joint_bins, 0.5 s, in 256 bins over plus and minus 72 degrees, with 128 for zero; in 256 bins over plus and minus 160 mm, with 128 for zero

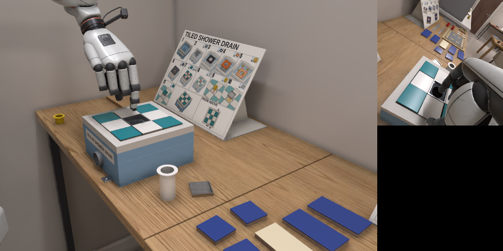R joints 25 18 93 -68 105 98, 464 -346 154, 5 -9 -99, -83 -55 1, 42, tips 21 23 176, 21 111 178, 9 62 106, -14 57 94, -30 56 85. Torso joints 458. Base. Camera -471 -483 492, 91 -4 -41, -3 -100 1

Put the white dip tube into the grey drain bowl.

128 128 128 128 128 128 96 129 121 130 128 137 130 128 128 128 128 128 128 128 128 128 128 128 128 128
